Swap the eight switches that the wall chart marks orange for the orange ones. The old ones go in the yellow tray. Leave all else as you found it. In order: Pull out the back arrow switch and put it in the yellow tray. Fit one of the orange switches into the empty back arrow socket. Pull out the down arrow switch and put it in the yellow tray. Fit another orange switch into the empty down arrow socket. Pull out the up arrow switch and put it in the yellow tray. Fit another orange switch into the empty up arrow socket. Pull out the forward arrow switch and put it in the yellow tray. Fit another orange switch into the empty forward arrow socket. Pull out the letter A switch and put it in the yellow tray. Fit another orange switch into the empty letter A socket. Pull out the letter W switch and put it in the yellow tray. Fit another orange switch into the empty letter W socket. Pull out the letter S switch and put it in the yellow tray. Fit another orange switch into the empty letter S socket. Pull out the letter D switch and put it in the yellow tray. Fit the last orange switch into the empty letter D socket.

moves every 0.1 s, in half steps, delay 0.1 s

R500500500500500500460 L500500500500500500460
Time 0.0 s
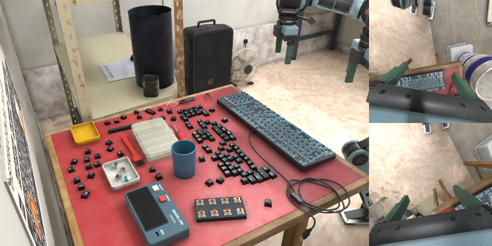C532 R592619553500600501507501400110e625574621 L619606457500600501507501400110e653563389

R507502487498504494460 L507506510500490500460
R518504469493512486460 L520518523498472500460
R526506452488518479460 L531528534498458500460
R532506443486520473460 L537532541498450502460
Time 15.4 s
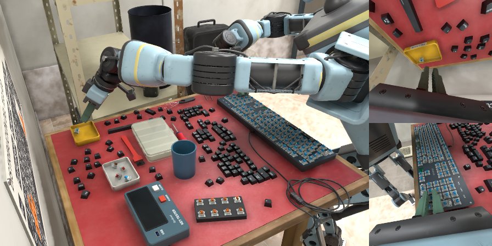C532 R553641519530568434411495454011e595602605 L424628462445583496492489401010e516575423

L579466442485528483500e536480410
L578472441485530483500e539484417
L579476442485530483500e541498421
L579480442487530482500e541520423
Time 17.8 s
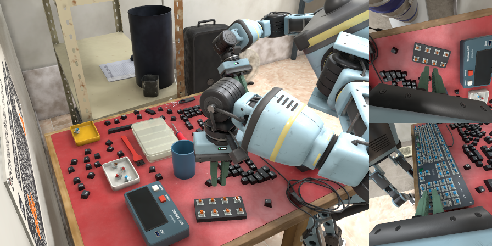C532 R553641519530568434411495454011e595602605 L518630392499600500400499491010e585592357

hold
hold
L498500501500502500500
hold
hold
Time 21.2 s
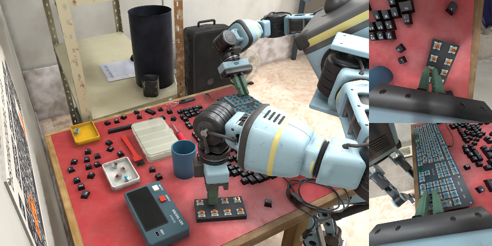C532 R553641519530568434411495454011e595602605 L515643392499600500510500401007e584591358

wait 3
L498502501
L498494501e497510500
L498480501e496508501
L500468503
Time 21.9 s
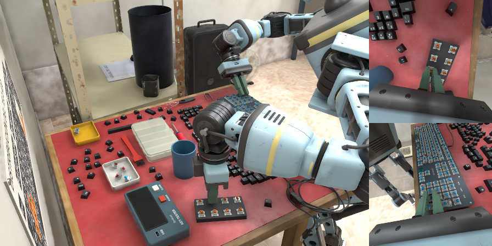C532 R553641519530568434411495454011e595602605 L515642392500600500510500401006e583591358

L509464519500498500500
L519464540500496500500
L529468568500492503500
L536478587501492502500e480502502
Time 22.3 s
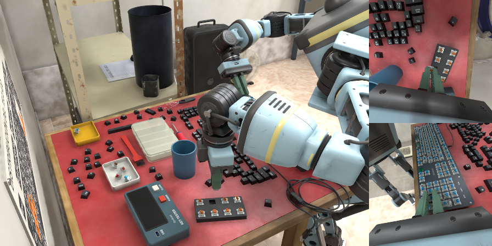C532 R553641519531568434411495454011e595602605 L517634398499600500513500401006e583591358

L535486599501492502500e463502507
L527490602502490503500
L516494604502490503500
L509498607502490503500
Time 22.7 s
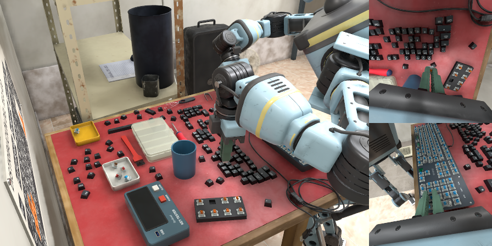C532 R553641519531568434411495454011e595602605 L524631419496600500520501402006e575590359

L504500608502490503500
L505500605502490503500
L511502603502490503500
L518502603502490503500
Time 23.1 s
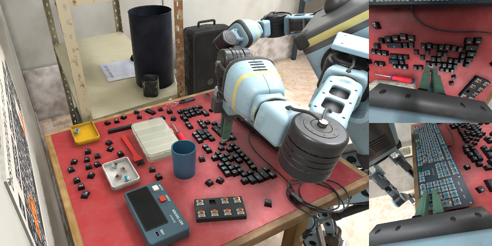C532 R553641519531568434411495454011e595602605 L526630443493600501527503404006e555586368

L527500602502490503500e406480578
L533500600501492502500e410472587
L539500598501492502500
L542502595502492503500
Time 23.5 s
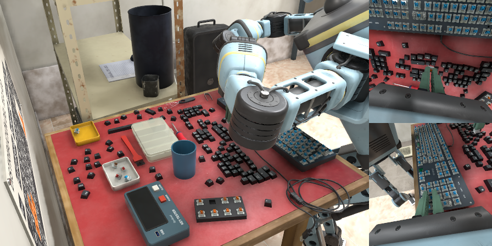C532 R553641519531568434411495454011e595602605 L532631466491600501533504406006e534581385

L545502593502492503500
L551502591501492502500
L560502585501492502500e456478631
L570504575502492503500e469478627
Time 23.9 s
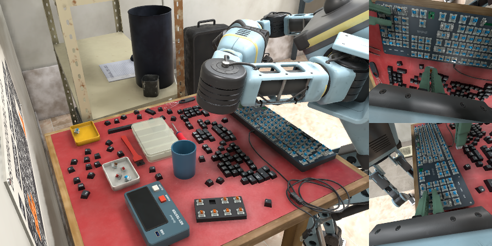C532 R553641519531568434411495454011e595602605 L544631486488599501538506408006e519577412

L580504563502492503500e480478626
L582506552502492503500
L562512534501494502500
L539516519502496499500
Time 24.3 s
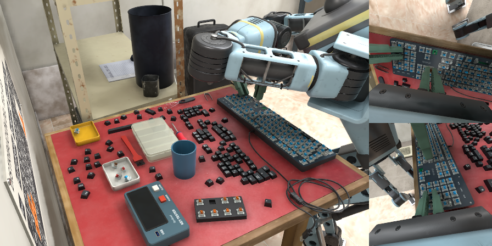C532 R553641519530568434411495454011e595602605 L561632499485599502543508410006e515572441

L528516514e513454538
L520520510e537380535
L508522504e557350528
L496520498500498500500e561374520
